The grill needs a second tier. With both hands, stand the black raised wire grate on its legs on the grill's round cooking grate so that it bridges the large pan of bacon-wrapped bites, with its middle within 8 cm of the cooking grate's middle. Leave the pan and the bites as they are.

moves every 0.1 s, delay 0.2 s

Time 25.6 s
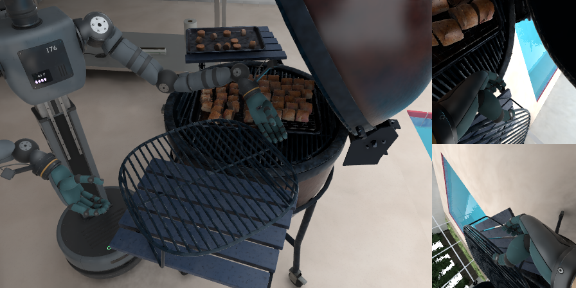C543 R429669383599494487500590457061t515509624i521585625m504584625r488585622l472587609e323628384 L547668444523505403449416484060t515491624i521415626m504416625r487415621l472413609e458661499

hold
R503500503t500506500i500495500m500495500r500495500l500495500 L495499496500502500500t500494500i500505500m500505500r500505500l500505500
R509500505 L492500490500505500500
R515499507i500495500m500495500r500495500l500496500 L488500484500509500500i500505500m500505500r500505500l500505500
R518499510t500504500i500495500m500495500r500495500l500496500 L486500481500511500500t500496500i500505500m500505500r500505500l500505500
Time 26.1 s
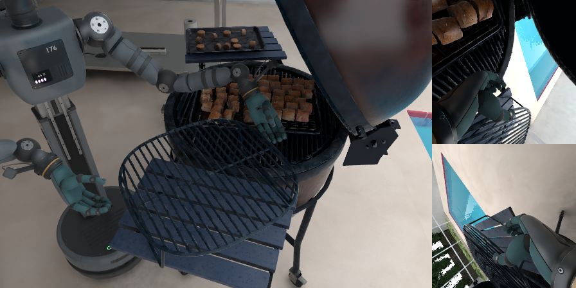C543 R431669384599494487500590457053t515513624i521581625m504581625r488581622l472582609e326629384 L546668442519505402448416485053t515487624i521419626m504419625r487419621l472417609e458660499

R520499511t500504500i500495500m500495500r500495500l500496500 L484500480500512500500t500496500i500505500m500505500r500505500l500505500
R519499510t500504500i500495500m500495500r500494500l500496500 L484500480500512500500i500505500m500505500r500505500l500505500
R517499509499500501500t500504500i500495500m500495500r500494500l500496500 L486499482500510500500t500496500i500506500m500505500r500505500l500505500
R514500507t500504500i500495500m500495500r500494500l500496500 L488499486500508500500t500496500i500506500m500505500r500505500l500505500
R509499505t500504500i500495500m500495500r500494500l500496500 L491498490500506500500t500496500i500506500m500505500r500505500l500505500
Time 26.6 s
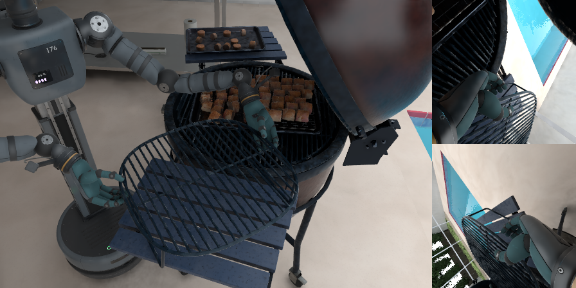C543 R442669389599494487499590457040t515518624i521574625m504573625r488573622l472577609e339630384 L538669431499505400447415496040t515482624i521427626m504427625r487426622l472425609e460657495

R505499503t500504500i500495500m500496500r500494500l500495500 L493499494500504500500t500496500i500506500m500505500r500505500l500505500
Rt500504500i500495500m500495500r500494500l500495500 L495498497t500496500i500506500m500505500r500505500l500505500
R499500501t500504500i500495500m500496500r500494500l500495500 L497499499t500496500i500506500m500505500r500505500l500505500
Rt500504500i500495500m500495500r500494500l500495500 Lt500496500i500506500m500505500r500505500l500505500
Rt499504500i500495500m500495500r500494500l500495500 Lt500496500i500506500m500505500r500505500l501505500
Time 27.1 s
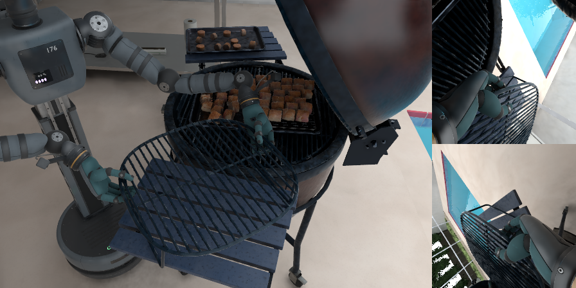C543 R446669390599495487499590456027t516524624i521566625m504566625r488564622l472569609e342630384 L535668428492505400447415500026t515476624i521436626m504434625r487434622l472433609e460656494

Rt499505500i500494500m500495500r500494500l500495500 Lt500495500i500506500m500505500r500505500l501505500
Rt500505500i500494500m500495500r500494499l500494500 Lt500495500i500500499m500505500r500505500l500505500
Rt500505500i500494500m500495500r500494499l500494500 Lt500495500m500505500r500505500l500505500
Rt500505500i500494500m500495500r500494500l500494500 Lt500495500i500499499m500505500r500505500l500505500
R499499500t500505500i500494500m500495500l501494500 Lt500495500m500505500r500505500l500505500
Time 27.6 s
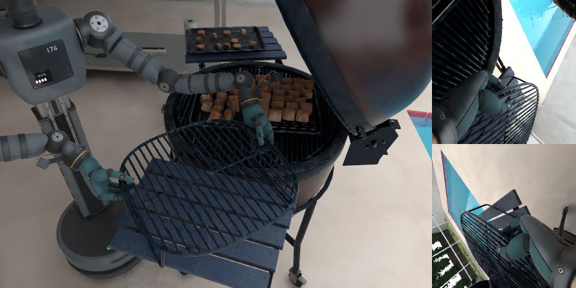C543 R446669390599495487499590456012t515531624i521557626m504558625r488555621l472561609e342630384 L535668428492505400447415500013t515469624i521439625m504442626r487442622l472440609e460656494

R499499500500500499500t500503500i500494500m500495500r500498500l501494500 L498499500499500499500t500495500i500499500m500505500r500505500l500505500
R499500500496500498500t500499500i500497500m500495500 L498500500496500498500t499495500m500504500r500504500
R499500500492500497500t501515495i499490496m500498498r500497500l500495500 L498500500493500497500t500488496i500506498m500503498l500501500
R499500501491500496500t503531487i498482491m500495496 L498501501491500496500t501481493i500511497m500504497l500501500
R499499501491500496500t505541478i498476487m501493495 L498500501491500496500i500511497m500504497
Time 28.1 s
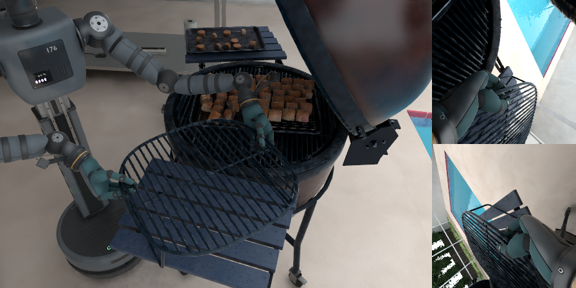C543 R446669390599492488501587451004t516533625i521553626m504551625r487550622l473553610e342632385 L535668428492500400445417505003t516462624i521439625m504449625r487448622l472447609e459658494

R499497501494500498500t502534481 L498496503494499497500t500485494i500510497m500503499r500501500
R499494500498499499500t501530483i501475487m500494497r500499500l500499500 L498492506t500484494i500511497
R499487499499497499500t499529484 L497485510499497499500t500484493i500513496m500502500
R500479499499496499500t498528484i498476488l500499500 L496477515499496499500t500484493i500515495m500503499r500501500l500501500
R500474500499496499500 L495471518499495499500t500484493i500518494m500505498
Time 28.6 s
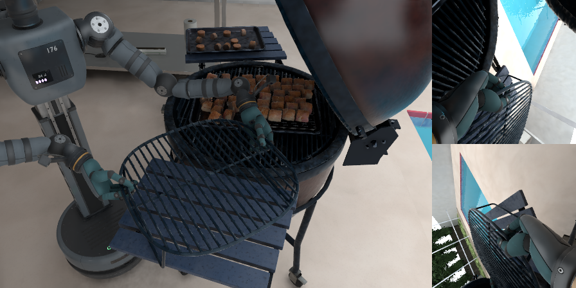C543 R447667390599487491506583445000t520544622i521553626m504548622r487548622l472550610e342633385 L535667429494492400442419510000t518457623i521438626m504451624r487449622l472447609e457662495

R500474501499496499500t497528484 L495471519499495498500t500483492i500519493m501505497r500501500
R500478501499496499500 L496476516498496498500t500482491m501505497
R500484500 L498483512498497498500t500480491i499519493m501505497
R499490499498499499500t496527485 L499489507
L500491503t500478490i499520492m500506497
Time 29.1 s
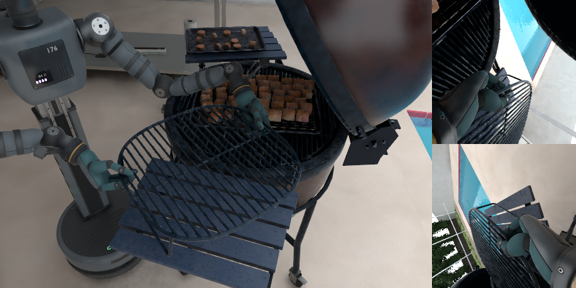C543 R448658392599487498509584446000t520544622i521553626m504547622r488547622l472549610e341626384 L533658437501493400442419505000t518457623i521438626m505452624r487451622l472448609e454665499

hold
Rt494527485 Lt501477488i500522491m500507496r500501500l500501500
L500492503t501476488i499524491m501508496
R499490500499499499500 L499488506498499499500t501475487i499524490
R501485502499498499500 L498482511498498499500t502472485i500523491
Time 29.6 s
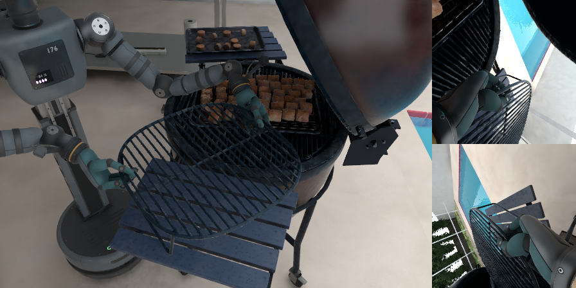C543 R448657392599487498510583446000t520544622i521553626m504547622r488547622l472549610e341626384 L533658437502493400442419505000t518456623i520438626m503453623r487451622l472449609e454665499

R502478505498497499500t493527486m501495497 L498475519498496498500
R504473507498495499500 L498471528498494498500t499474485i500518493m501511494l501501500
R505470511498493499500 L497468539498492498500t496473484i498519492
R507472515498492499500t492526485m501494496 L495469546498490498500
R508477519498492499500 L495473551498489498500t496471483m499512493r500501500
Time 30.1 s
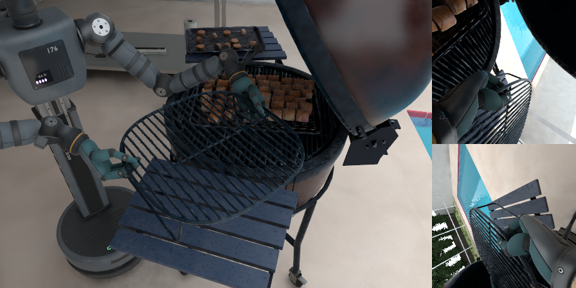C543 R452648396599487506514584447000t520544622i521554626m504547622r488547622l472549610e343619383 L531648448508492401441419501000t522453622i521443625m506452624r487452622l473450609e454666503

R509481521498491499500 L495478554498490498500
R509487522498491499500t491526485i498474487m502494496 L494484555498490497500t495469481i495519491
R510491522498492498500 L493488555498489497500
R511494523498492498500 L492491555499489498500t495471482i498520491
R513495525498491498500 L493492554499489498500t498473483i504521490m501515491
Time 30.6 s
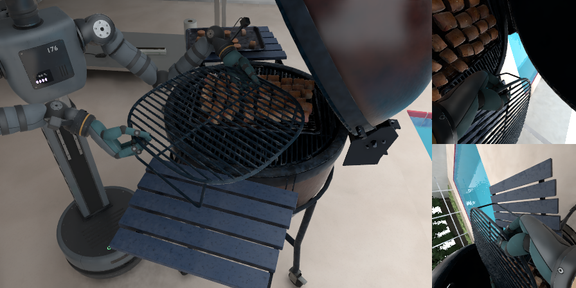C543 R459641410596486523524583450000t520544622i521554626m505548623r488547622l472549610e349614385 L529641475526491404441420492000t520452621i516444625m505451625r487452622l473450609e450670514

R515495526498491498500 L494494555498489498500t498473484
R516496526498491498500 L494495555498490498500
R518497526499491498500 L494495555498490498500
R520497527499491498500 L495495554498489498500
R521497528499491498500 L495496554499488499500t498474484
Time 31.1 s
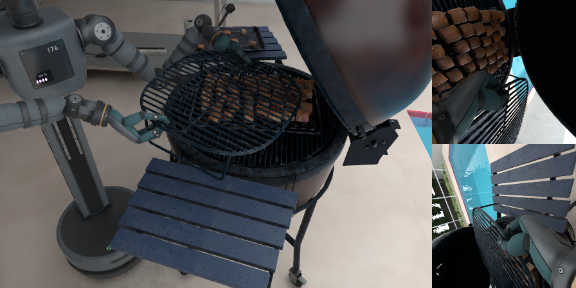C543 R469641427590487540533583454000t520544622i521554626m505549623r488547622l472549610e361613389 L526641503542491410443420482000t520452621i517444625m504451625r487452622l473450609e446672523

R521497529499491498500 L494496555499489499500m502515490
R521496530499491498500 L492496554498489498500
R520496530499491498500 L491495554498489498500m502516490
R519496531500491498500 L489495553499489499500t497474485
R518497532500491498500e524506521 L487495553499489499500
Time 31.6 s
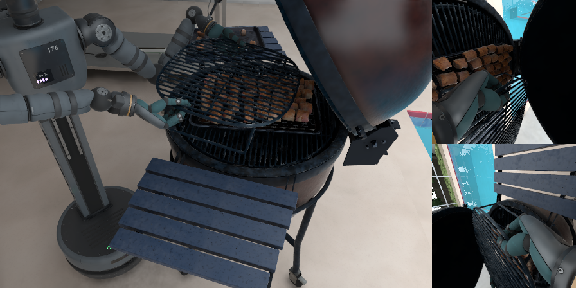C543 R481642446581487557541582461000t520544622i521554626m505549623r488547622l472549610e376611398 L524642531558490419447420471000t520452621i517444625m504451624r487452622l473450609e443671530

R517499533499492498500e523511522 L487498553499489498500
R516503532499492497500e523514524 L489503550499490498500
R516510525500494498500 L495510540499493499500
R514515515500497498500 L501514527499495499500
R510514506 L505513516
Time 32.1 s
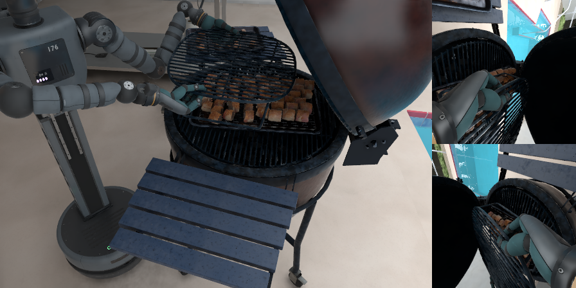C543 R492646465571486569547582468000t520544622i521554626m505549623r488547622l472549610e388615411 L520645556570490429452420463000t520452621i517444625m504451624r487452622l473450609e441670537

R506510500 L504508508t497475485
L501501505m502517489
L499496503
R498496495
hold
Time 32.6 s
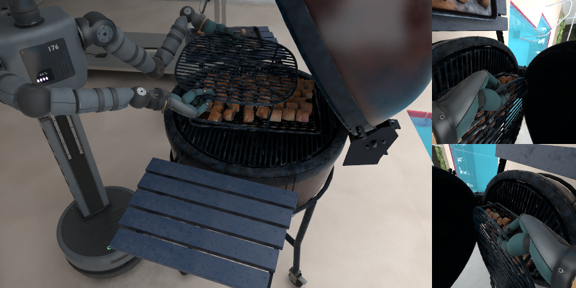C543 R495652469570486570548582468000t520544622i521554626m505549623r488547622l472549610e392620415 L522651560571490431453420462000t520452621i517444625m504451624r487452622l473450609e440670537

R499497495 L499495503t496475486
R501500495500501497500 L500498501499499497500
R502504495500501496500 L501502500499499496500
R503511494500500495500 L503509499499499496500
R504517494500500495500 L503514499499499495500
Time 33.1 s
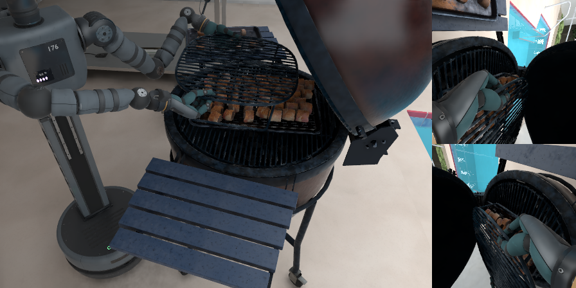C543 R496653468570485570549581468000t520544622i521554626m505549623r488547622l472549610e392623416 L522653560572489431452421462000t520452621i517444625m504451624r487452622l473450609e440671535

R503520495m500492494 L502518500
R501520496499501496500 L501518501499499497500m502518488
R500517496 L500516501499499497500t496476486
R499515495t488526485i497474487m498493495 L499514501
R499512496 L499511501
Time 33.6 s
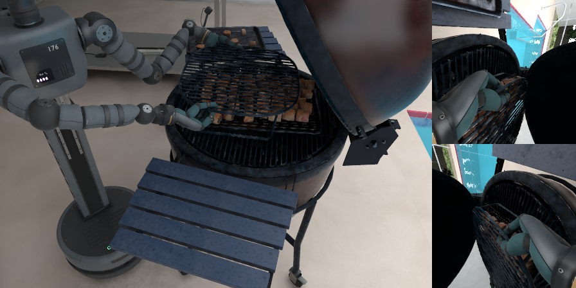C543 R498666468569484570552579467000t522544622i521554626m507549623r488547622l472549610e392635420 L524664559571486431449423462000t520452622i517444625m504451624r487452622l473450609e437674531

R498509497 L499507502t495476486
R498505497501500497500m499492494 L499503502
R498502497 L499500502
hold
hold
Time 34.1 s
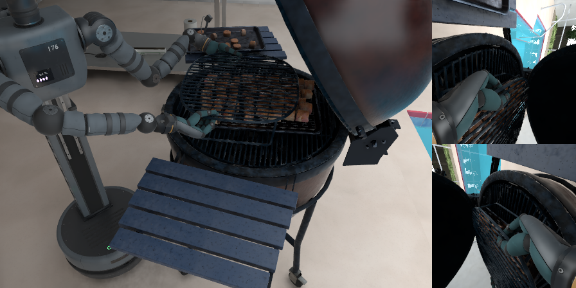C543 R499671467569482570553578468000t521544622i521554626m506549623r488547622l472549610e391641422 L524670559571485432448423462000t520452622i517444625m504451624r487452622l473450609e436675530

R498499500500500500500 L499498501499500499500m502518487
hold
Rm499491493
hold
R498499500500500500500 Lt494476487
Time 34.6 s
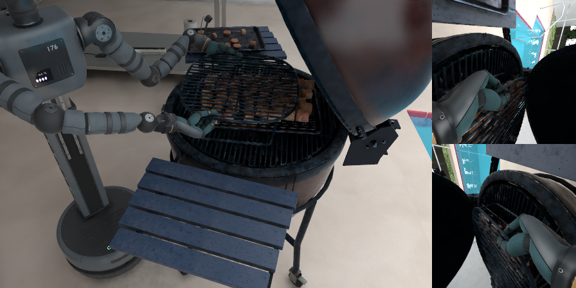C543 R499671467569483570552579468000t521544622i521554626m506549623r488547622l472549610e392640423 L524670559571485432448424462000t520452622i517444625m504452624r487452622l473450609e436675530

Rm498492494
Lt494477487i503520491
Lt494477486m502519487
Ri497475488m501491494 Lt494478486i503519491
Rt494520489i498480491m501493495 Lt497483490i503515494m502514491
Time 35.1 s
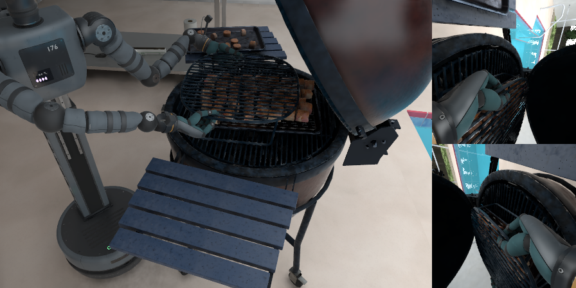C543 R499671468570483570551580468000t521544622i521554626m504547621r488547622l472549610e392639423 L524670559572485432448424462000t520452622i516444624m504452624r487452622l473450609e436675530

R496500498500500500500t496507496i499493497m501498498 L498498500500500503500t498495497i501504499m501506497
R496500496500500501500t500498500i500502501m501502501 L498497501501500508500t500503500i498497501m500499500
R496499496501500503500t500498500i500504501m500503501r500502500l500502500 L498498501502500510500t500504500i498496501m500498500r500498500l500498500
R497499496501500504500t499498499m500503500r500503500l500503500 L498498500502499510500t500504500i499495501m500498500r500497500l500497500
R498499497501500503500t499499499i500504500m500503500r500504500l500504500 L498499500502500510500t500503500i499496500m500498500r500496500l500497500
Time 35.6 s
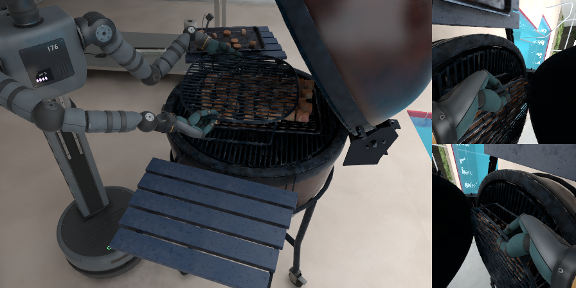C543 R499671467570485570549581469000t521540622i521556627m504548621r488548622l472550610e393637422 L524670559573493432455420461000t520456621i516442626m504450624r487452622l473450609e437674532

Rt499496500i500508500m500507501r500506500l500505500 L499501499502500510500t499505501i499494500m500494500r500494500l500494500
Rt497487502i500514499m500514503r500516500l500515500 L499500499501500507500t497513502i500488500m500484501r500483501l500485500
R497499500500500501500t495478502i500515499m500516503r500521501l500518500 Lt496519503i501484501m500481501r500479501l500484500
R496499499500500503500t495478502i500514499m500519503r500521500l499521500 L500500502500498501500t496524502i501482501m500480501r500479500l500483501
R494499495501500505500t497481501i500514499m500517502r500519500l500517500 L501500505500496500500t497522501i503482500m500482500r500481499l499481501
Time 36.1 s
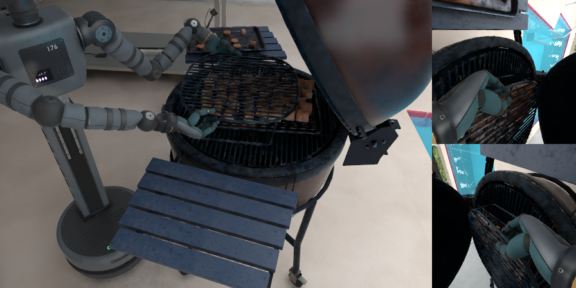C543 R499671466570487570546583470023t518527623i521570626m504562623r487564622l472565610e394633422 L524671559573505432467415459022t518469623i516428626m504435625r487435623l473435609e437672535

R491499490501500505500i500510499m500517501r500514499l500516499 L501499510500494500500r500487499l500485500
R489499485501500505500t500495500l501510499 L502499515500491500500i503495500m500492500l500489499
R486498480501500505500t500499500 L503499520500488500500i502501500r500497500
R484498477501500505500 L504498524500486500500i501503500
R481497474501500504500 L503493532500487500500i501503499
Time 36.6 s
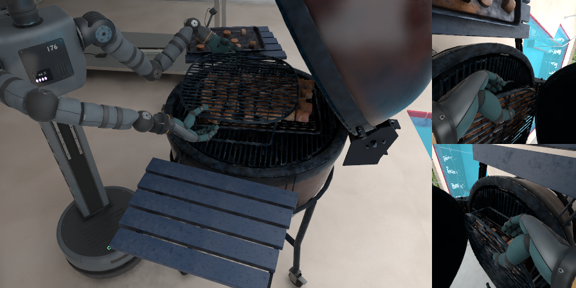C543 R494671458572493569537588471060t515509624i521584625m504584625r487585622l472587609e392625417 L527671568583505445474415454062t515491624i520412626m503416625r487416622l472414610e438672535

R479497473501500503500 L500487539500489499500
R480496475e485495479 L497483538500493500500e505490510
R483496479500499500500e486499482 L494483533e506482521
R487497485 L495485525e502482519
R491497490 L496489516i500501500
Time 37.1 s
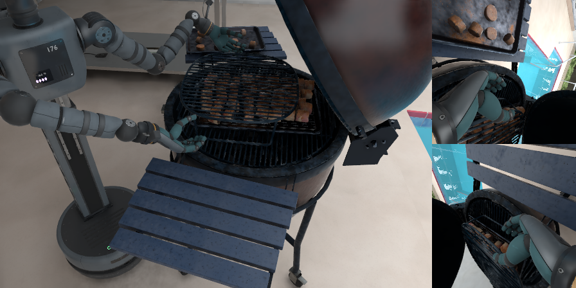C543 R485670446572495569533590472060t515509624i521584625m504584625r487585621l472587609e384619405 L527665585590505456481415451061t515491624i521415626m503415625r487415622l472413610e442666543

R495499495 L497495507
L498498502
R498499500
hold
hold
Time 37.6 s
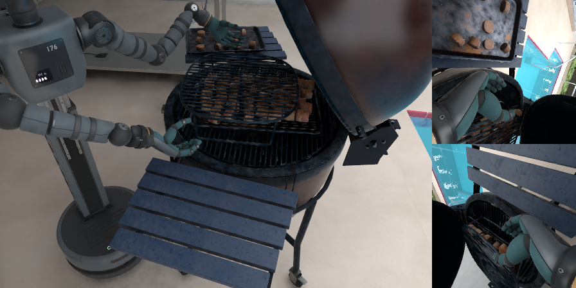C543 R483669443572495570534590472060t515509624i521584625m504584625r487585621l472587609e382619403 L526662590590505456481415451060t515491624i521416626m503415625r487415622l472413610e442662546

hold
hold
hold
hold
hold
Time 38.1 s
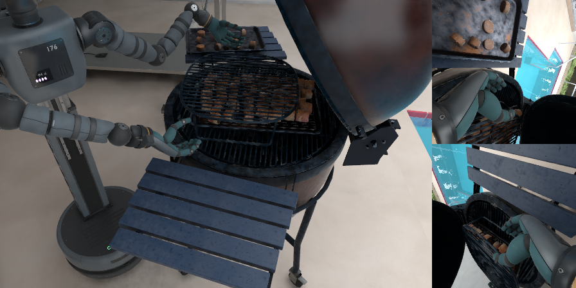C543 R483669443572495570534590472060t515509624i521584625m504584625r487585621l472587609e382619403 L526662590590505456481415451060t515491624i521416626m503415625r487415622l472413610e442662546

hold
hold
hold
hold
hold
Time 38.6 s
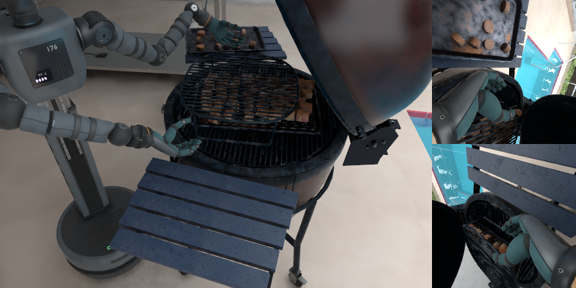C543 R483669443572495570534590472060t515509624i521584625m504584625r487585621l472587609e382619403 L526662590590505456481415451060t515491624i521416626m503415625r487415622l472413610e442662546

hold
hold
hold
hold
hold
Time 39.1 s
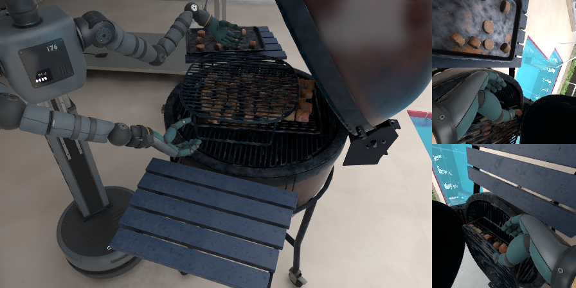C543 R483669443572495570534590472060t515509624i521584625m504584625r487585621l472587609e382619403 L526662590590505456481415451060t515491624i521416626m503415625r487415622l472413610e442662546

done
